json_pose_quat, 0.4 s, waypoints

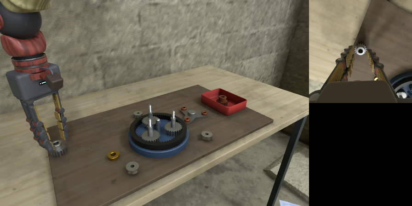R 774 68 67, 0 1 -100, -10 -100 -1, 37. Base. Camera 349 308 367, 43 -78 -46, -88 -47 -3
{"arm": {"position": [0.774, 0.068, 0.067], "rotation": [0.003, -0.999, 0.050, -0.001], "gripper": 0.037}, "base": [0.000, 0.000, 0.000]}

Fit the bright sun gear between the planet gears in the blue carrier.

{"arm": {"position": [0.776, 0.067, 0.052], "rotation": [0.003, -0.999, 0.048, -0.002]}}
